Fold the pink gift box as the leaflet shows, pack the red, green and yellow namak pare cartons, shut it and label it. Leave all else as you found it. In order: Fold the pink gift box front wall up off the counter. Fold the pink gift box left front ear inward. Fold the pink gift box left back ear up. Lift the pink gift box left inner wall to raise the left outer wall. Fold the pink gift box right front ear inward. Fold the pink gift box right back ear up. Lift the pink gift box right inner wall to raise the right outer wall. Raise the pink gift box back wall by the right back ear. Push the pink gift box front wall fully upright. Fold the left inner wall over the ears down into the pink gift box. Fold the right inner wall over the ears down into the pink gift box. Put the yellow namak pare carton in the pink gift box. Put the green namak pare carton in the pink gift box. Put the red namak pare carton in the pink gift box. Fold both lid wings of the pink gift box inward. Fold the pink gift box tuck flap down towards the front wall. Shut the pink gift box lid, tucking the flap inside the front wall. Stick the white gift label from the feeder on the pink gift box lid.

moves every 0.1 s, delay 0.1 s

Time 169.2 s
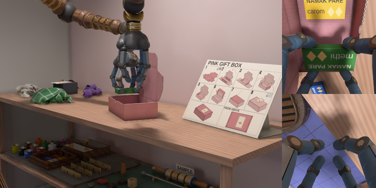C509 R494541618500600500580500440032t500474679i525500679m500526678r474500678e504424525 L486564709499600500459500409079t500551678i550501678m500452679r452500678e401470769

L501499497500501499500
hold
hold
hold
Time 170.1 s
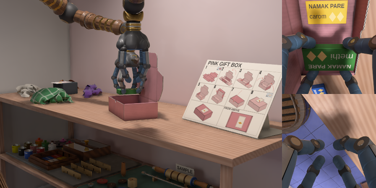C509 R494541618500600500580500440032t500474679i525500679m500526678r474500678e504424525 L487565708500600500458500409079t500550678i550501678m500452679r452500678e404471767

hold
L500513500
L501528500
L501535500500499500500e504516489
L500535500e504515489
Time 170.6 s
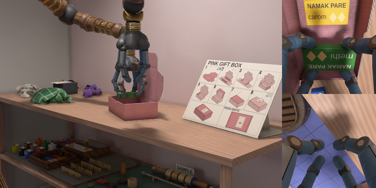C509 R494541618500600500580500440032t500474679i525500679m500526678r474500678e504424525 L487571708500600500458500409079t500550678i550501678m500452678r452500678e404475765

L500531500e503514490
L499525500e502512492
L499516500
L498510499t500494498i492496498m504506498r507504498
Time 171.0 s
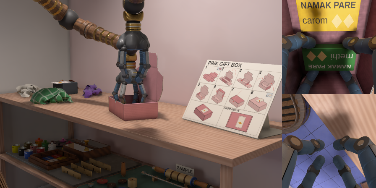C509 R494541618500600500580500440032t500474679i525500679m500526678r474500678e504424525 L488585709499600500459500409079t500550678i550501678m500452678r452500678e404480761

L499504499t500498499i497499499m502502499r502502499
Lt500501500i501500500m500499500r499500500
Lt500501500i502500500m500499500
Lt500502500i502499500m501498500r499501500
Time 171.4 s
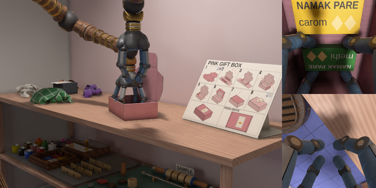C509 R494541618500600500580500440032t500474679i525500679m500526678r474500678e504424525 L488588708500600500459500409081t500552678i551502678m498451678r450499678e404482760

Lt500502500i503499500m501498500r498501500
Lt500506500i506499500m501492500r493501500
Lt500509500i509499500m501489500r489501500
Lt500506500i506499500m501492500r492501500
Lt500502500
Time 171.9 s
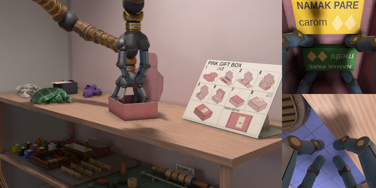C509 R494541618500600500580500440032t500474679i525500679m500526678r474500678e504424525 L488588708500600500459500409094t500558679i557501678m499444679r444500678e404482760

hold
hold
L499488500t500506500i507500500m500493500r494500500
L499475500t500512500i512500500m500488500r488500500
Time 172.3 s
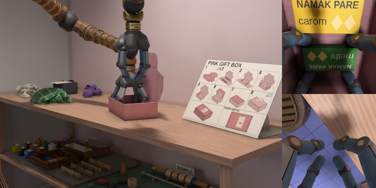C509 R494541618500600500580500440032t500474679i525500679m500526678r474500678e504424525 L488588708500600500459500409101t500560679i560500678m500440679r440500678e404482760

L499465500t500516500i517500500m500483500r483500500e503483509
L497460501t500517500i518500500m500482500r482500500e502480511
L491457509t500517500i518500500m500481500r481500500e493479515
L481461518t500513500i514500500m500486500r486500500e482479519
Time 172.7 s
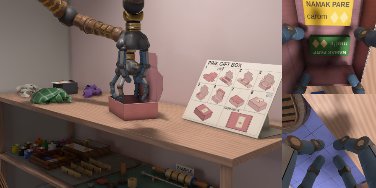C509 R494541618500600500580500440032t500474679i525500679m500526678r474500678e504424525 L487572709500600500459500409139t500579679i579500679m500421679r421500679e403475765

L471476529500503500500i508500500e469482521
L464491538500507500500e460485521
L460498542500510501500e457486519
L460500542500512501500e457484517
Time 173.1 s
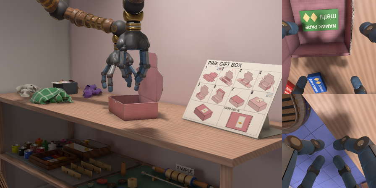C509 R494541618500600500580500440032t500474679i525500679m500526678r474500678e504424525 L474563723501600500452501412159t500589679i589500679m500411679r411500679e389467775

L461500541500514501500e458482515
L461500540500514501500e459482512
L461499541500513501500e459480510
L461499541500514500500e461477508
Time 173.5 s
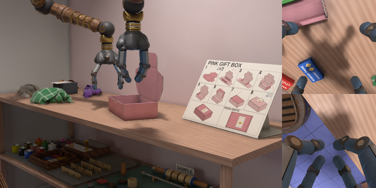C509 R494541618500600500580500440032t500474679i525500679m500526678r474500678e504424525 L456563742501600500435500424160t500590679i589500679m500410679r410500679e368459781

L464499542500514500500
L473499542500513501500
L503500537500513501500
L534500530501514500500e534495502
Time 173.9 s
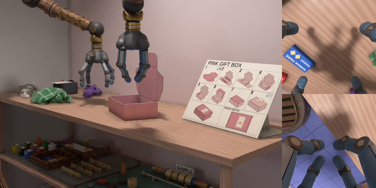C509 R494541618500600500580500440032t500474679i525500679m500526678r474500678e504424525 L443563761500600500420500440160t500590679i589500679m500410679r410500679e351450784

L550500523501514500500e550496501
L554499519501514500500
L553498518501514500500
L551498518501514500500
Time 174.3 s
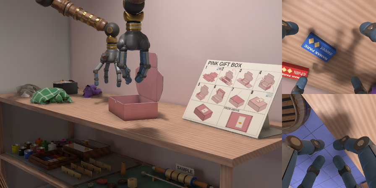C509 R495541618500600500580500440032t500474679i525500679m500526678r474500678e504424525 L465564772500600499409500459160t500590679i589500679m500410679r410500679e368448784

L550499518501514499500e551504489
L550499518501514499500e551504486
L546499516501513499500e547507484
L539499513501511499500e540508484
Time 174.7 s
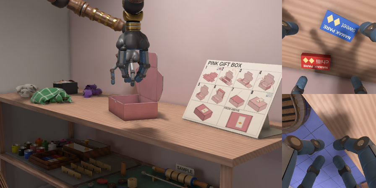C509 R494541618500600500580500440032t500474679i525500679m500526678r474500678e504424525 L488564781499600499402499480160t500590679i589500679m500410679r410500679e390450780

L530499510501507499500e532508485
L521499507e525505488
L510499503e515504492
Le507503496
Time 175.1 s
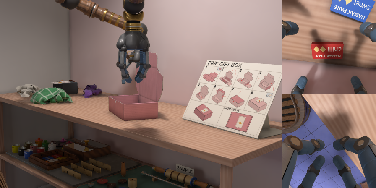C509 R494541618500600500580500440032t500474679i525500679m500526678r474500678e504424525 L500564785500600499401500489160t500590679i589500679m500410679r410500679e403452774

hold
hold
hold
hold
L500506496500507500500
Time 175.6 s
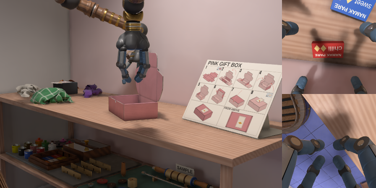C509 R494541618500600500580500440032t500474679i525500679m500526678r474500678e504424525 L500564785500600500401500488160t500590679i589500679m500410679r410500679e404452774

L501513493500515500500
L501515492501518500500
L501514493501517500500
L501515493500517500500
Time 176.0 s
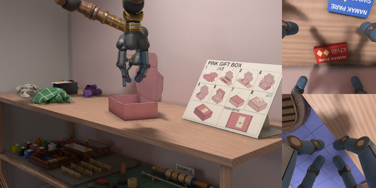C509 R494541618500600500580500440032t500474679i525500679m500526678r474500678e504424525 L501569783500600500400500507160t500590679i589500679m500410679r410500679e405456772

L501516493500517499500e510509492
L500516494500517499500
L500515496500517500500
L500516496500517500500
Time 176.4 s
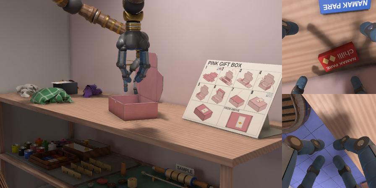C509 R494541618500600500580500440032t500474679i525500679m500526678r474500678e504424525 L502576781500600500406500533160t500590679i589500679m500410679r410500679e408459770

L500516497501516500500
L499515499501512500500
L499515499500506499500
L499513499500502499500
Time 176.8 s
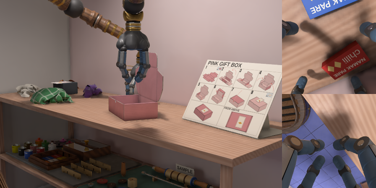C509 R494541618500600500580500440032t500474679i525500679m500526678r474500678e504424525 L502584780500600500416500554160t500590679i589500679m500410679r410500679e410464767

L498509499
L496504496
L494500493e502499500
L492498490
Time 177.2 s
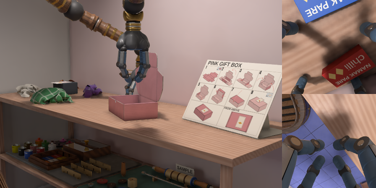C509 R494541618500600500580500440032t500474679i525500679m500526678r474500678e504424525 L501589780500600500417500556160t500590679i589500679m500410679r410500679e410468765

L491498488
L491499489
L492498492t500495500i497500500m500503500r503500500
L497492495t500489500i491500500m500508500r509500500
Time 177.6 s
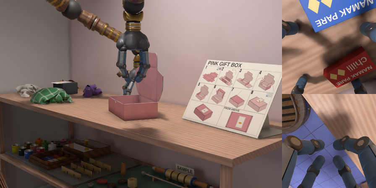C509 R494541618500600500580500440032t500474679i525500679m500526678r474500678e504424525 L498589775501600500417501556160t500590679i589500679m500410679r410500679e407466768

L501485500t500487500i488500500m500512500r513500500
L502482502i488500500m500512500r513500500
L502483503500499500500i488500500m500512500r513500500
L502484504500493500500t500498500i488500500m500512500r512500500e506491501
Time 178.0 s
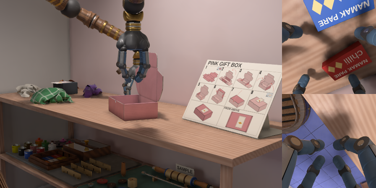C509 R494541618500600500580500440032t500474679i525500679m500526678r474500678e504424525 L498584775501600500417501556136t500577679i578500679m500421679r422500679e405463770

L502484505500486500500t500496500i495500500m500505500r505500500
L503485507500483500500t500494500i495500500m500505500r505500500
L503487508500482500500t500496500i497500500m500504500
L504487509500481500500t500495500
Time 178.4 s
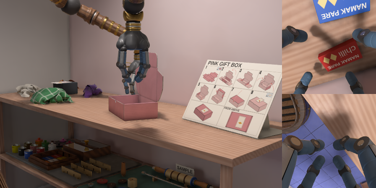C509 R494541618500600500580500440032t500474679i525500679m500526678r474500678e504424525 L499578778501600500408500540122t500572679i569500679m500431679r431500679e405459771

L504487509500481500500t500495500
L504486509500481500500t500497500i496500500m500504500r504500500e509496497
L503486510500482500500t500493499i487500498m500512498r513500498e509493498
L503487510500482500500t500499500i500499500m500499500r500499500
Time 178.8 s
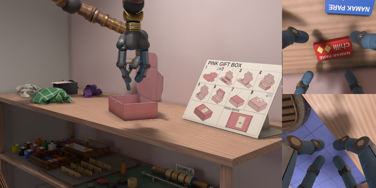C509 R494541618500600500580500440032t500474679i525500679m500526678r474500678e504424525 L502572782500600500401500511113t500567679i566500679m500435679r434500679e406458771

L503489508500483500500i503500500m500496500
L502492505500490500500r493500501
L500496501500497500500
hold
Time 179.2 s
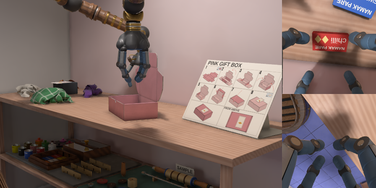C509 R494541618500600500580500440032t500474679i525500679m500526678r474500678e504424525 L503568786500600500401500488111t500565679i564500678m500435679r435500679e407456771

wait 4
L499498498
hold
hold
hold
L499511499500502500500
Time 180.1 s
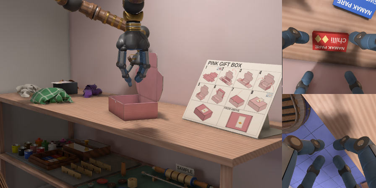C509 R494541618500600500580500440032t500474679i525500679m500526678r474500678e504424525 L503568786500600500401500488112t500566679i565500678m500434678r434500679e407455771

L498524499500504500500
L498529498501504500500
L498527499501504500500e511516487
L498526499e512516486
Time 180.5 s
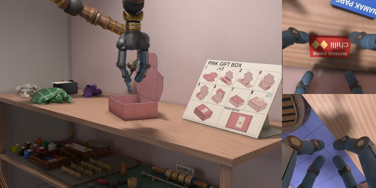C509 R494541618500600500580500440032t500474679i525500679m500526678r474500678e504424525 L503578786500600500400500493112t500566679i565500678m500434678r434500679e409461768

L499523499e511518485
L498518498e509514488
L499511499e508509490
L499504498e506506493
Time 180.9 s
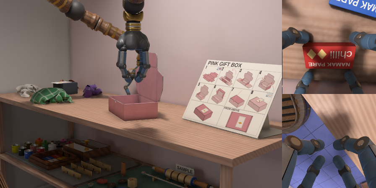C509 R494541618500600500580500440032t500474679i525500679m500526678r474500678e504424525 L502588786500600500400500495112t500566679i565500678m500434678r434500679e412467764

Le505502496
L499498499
hold
Lt500497500i498500500m500503500r503500500
Lt500495500i495500500m500505500r505500500
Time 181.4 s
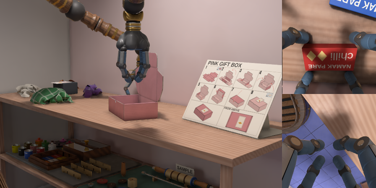C509 R494541618500600500580500440032t500474679i525500679m500526678r474500678e504424525 L502589786500600500400500495112t500566679i565500678m500434678r434500679e413468764

hold
Lt500495500i495500500m500505500r505500500
Lt500495500i495500500m500505500r505500500
Lt500495500r505500500
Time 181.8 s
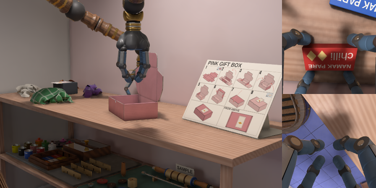C509 R494541618500600500580500440032t500474679i525500679m500526678r474500678e504424525 L502589786500600500400500495101t500560679i560500679m500440679r440500679e413468764

Lt500495500i496500500m500505500r505500500
Lt500495500i496500500m500505500r505500500
Lt500495500i496500500r505500500
Lt500495500i496500500m500505500r505500500
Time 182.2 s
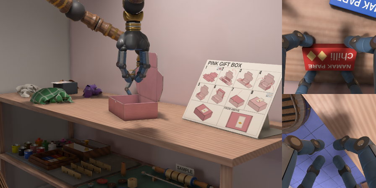C509 R494541618500600500580500440032t500474679i525500679m500526678r474500678e504424525 L502589786500600500400500495089t500553679i555500679m500445679r446500679e413468764

Lt500495500i496500500m500504500r505500500
Lt500501500i496500500m500504500r499500500
Lt500499500i500500501m500501500r501501500
Lt500496499i496500499m500504499r506501499
Lt500492498i492499498m500508498r511501497
Lt500490497i488499496m500512497r514501496
L499497499m501511497
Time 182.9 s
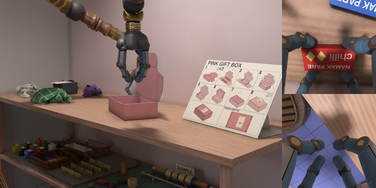C509 R494541618500600500580500440032t500474679i525500679m500526678r474500678e504424525 L502589786500600500400500495079t500549679i550500678m499450678r449499679e413468764

L499489499
L499478499t500493498i491499498r512503497
L499468499500501500500i492498498
L497461498500502500500m502508498r511504497e493478512
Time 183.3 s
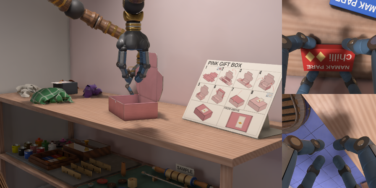C509 R494541618500600500580500440032t500474679i525500679m500526678r474500678e504424525 L502583786500600500400500495077t500548678i549501678m499452678r450498678e411465766

L489459492500504500500e485473517
L480462485499506500500e477474519
L469475477499506500500
L461488472499506500500
